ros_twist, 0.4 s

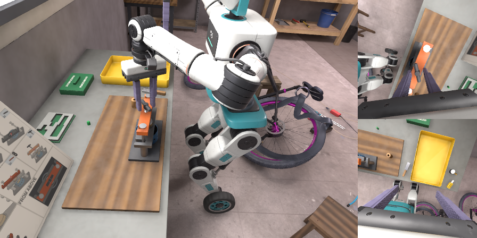R 336 -150 322, 0 0 -100, 0 -100 0, 128. L 409 297 187, 0 0 -100, 90 44 0, 40. Base. Camera 364 910 656, -9 -75 -65, -100 6 7

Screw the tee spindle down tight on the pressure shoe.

right_twist: {linear: {x: 0.000, y: 0.000, z: 0.000}, angular: {x: 0.00, y: 0.00, z: 0.00}}
right_gripper: {position: 0.128}
left_twist: {linear: {x: -0.001, y: 0.002, z: -0.005}, angular: {x: 0.01, y: 0.00, z: 0.11}}
left_gripper: {position: 0.016}
cmd_vel: {linear: {x: 0.000, y: 0.000}, angular: {z: 0.000}}
